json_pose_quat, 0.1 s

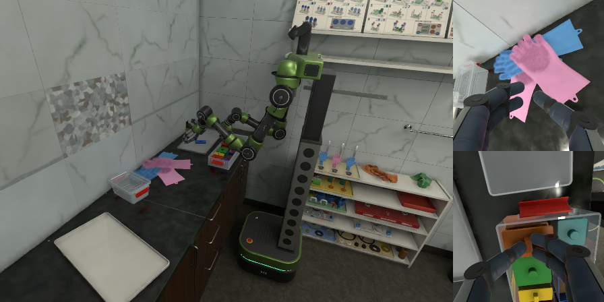R 461 -89 92, -3 0 -100, -100 5 3, 5, tips 0 -11 145, 12 11 146, -12 11 147. L 628 225 195, 61 28 -74, -26 -81 -52, 12, tips 0 15 145, 12 -14 147, -12 -14 146. Base. Camera -10 1477 866, 25 -85 -46, -95 -31 6
{"right": {"position": [0.461, -0.089, 0.092], "rotation": [0.009, 0.690, -0.723, -0.011], "gripper": 0.005, "thumb": [0.000, -0.011, 0.145], "index": [0.012, 0.011, 0.146], "middle": [-0.012, 0.011, 0.147]}, "left": {"position": [0.628, 0.225, 0.195], "rotation": [0.220, -0.909, 0.212, -0.284], "gripper": 0.012, "thumb": [0.000, 0.015, 0.145], "index": [0.012, -0.014, 0.147], "middle": [-0.012, -0.014, 0.146]}, "base": [0.000, 0.000, 0.000]}

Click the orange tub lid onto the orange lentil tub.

{"right": {"position": [0.461, -0.089, 0.074], "rotation": [0.010, 0.690, -0.724, -0.010], "gripper": 0.000, "thumb": [0.000, -0.001, 0.141], "index": [0.012, 0.002, 0.143], "middle": [-0.012, 0.003, 0.144]}, "left": {"position": [0.628, 0.225, 0.196], "thumb": [0.000, 0.016, 0.145]}}
